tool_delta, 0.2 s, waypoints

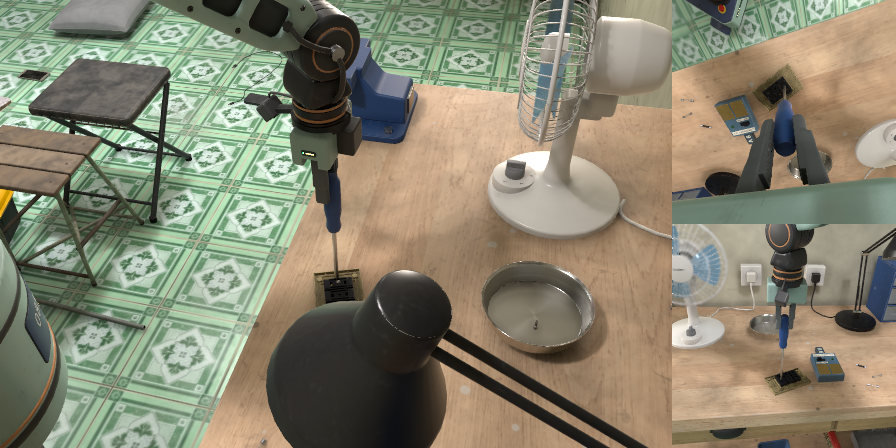R -42 590 668, 0 100 0, 34 0 94, 19. Camera 775, -4 69 72, 100 5 0

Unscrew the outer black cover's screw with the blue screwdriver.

R499503499500500579481
